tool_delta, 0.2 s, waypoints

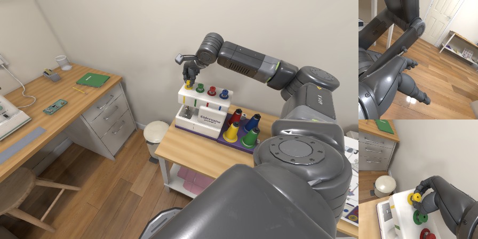R 52 397 568, 0 100 0, -36 0 93, 17, tips 14 31 123, 24 65 125, 6 63 125, -10 40 57, -21 41 52. L -219 880 -345, 12 47 -88, -99 3 -12, 96, tips 15 12 123, 21 -106 124, 4 -106 125, -13 -107 122, -28 -104 102. Base. Head -37 49. Camera 1420, 1 76 65, 100 -1 0

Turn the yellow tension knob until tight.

R501500500500500556485t505527489i497483494m500486494r500500500l500500500 L500500500 B500500500
